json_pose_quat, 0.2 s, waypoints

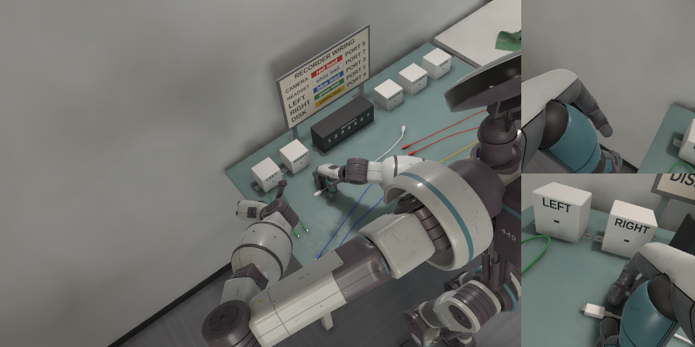R 596 136 -1, 6 30 -95, 100 -9 4, 11, tips 24 36 133, 26 81 135, 9 55 93. L 538 425 222, 42 -31 -86, -62 -78 -2, 11, tips 21 -36 153, 23 -80 155, 9 -54 93. Base. Camera -343 649 1560, 59 -18 -79, -51 -84 -19
{"right": {"position": [0.596, 0.136, -0.001], "rotation": [0.091, -0.726, -0.670, -0.128], "gripper": 0.011, "thumb": [0.024, 0.036, 0.133], "index": [0.026, 0.081, 0.135], "middle": [0.009, 0.055, 0.093]}, "left": {"position": [0.538, 0.425, 0.222], "rotation": [0.077, 0.909, -0.319, 0.258], "gripper": 0.011, "thumb": [0.021, -0.036, 0.153], "index": [0.023, -0.080, 0.155], "middle": [0.009, -0.054, 0.093]}, "base": [0.000, 0.000, 0.000]}

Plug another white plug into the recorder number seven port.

{"right": {"position": [0.596, 0.136, -0.003], "index": [0.026, 0.081, 0.134]}, "left": {"middle": [0.009, -0.054, 0.092]}}
